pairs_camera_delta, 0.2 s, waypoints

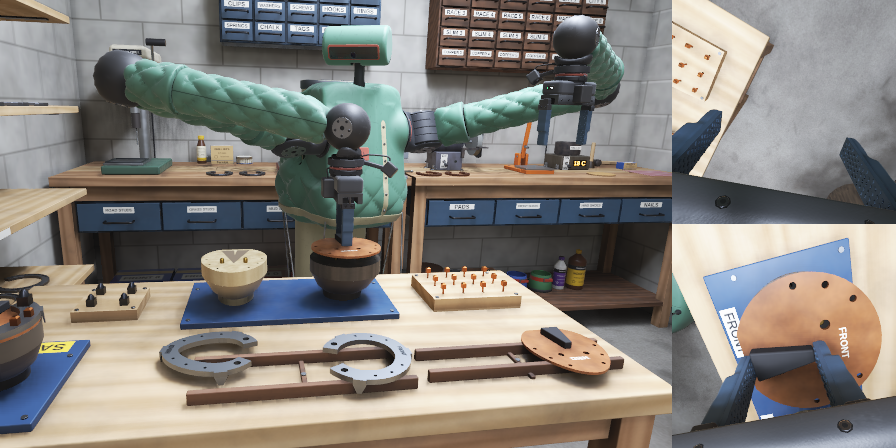R 16 22 940, -2 97 24, 15 24 -96, 53. L 495 -185 1047, -2 97 24, 90 -8 42, 110. Base. Camera 1198, 2 -97 -24

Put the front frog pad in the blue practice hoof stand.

R: position x=+0 y=+4 z=+1 rotation rx=+0.1 ry=-0.5 rz=-0.1 grip=-6 | L: position x=+0 y=-1 z=+0 rotation rx=-0.1 ry=+0.0 rz=+0.0 | base forward=+0 left=+0 turn_left=+0.0
